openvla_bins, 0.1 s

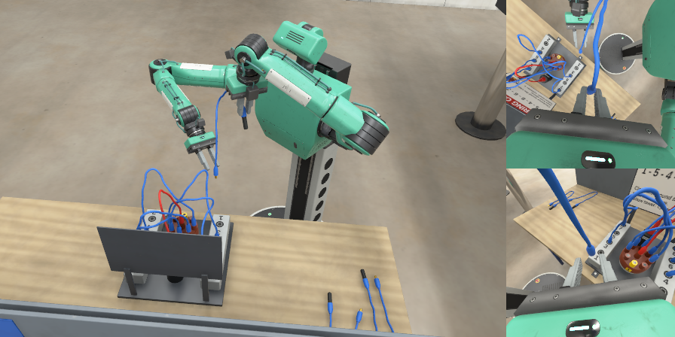R -153 -11 1479, 43 89 -11, -76 30 -58, 34. L -27 -176 1204, -11 62 77, 90 -27 34, 15. Base. Camera 1219, 4 -75 -66

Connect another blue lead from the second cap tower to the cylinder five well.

131 131 125 128 128 128 78 128 128 128 128 128 128 1 128 128 128
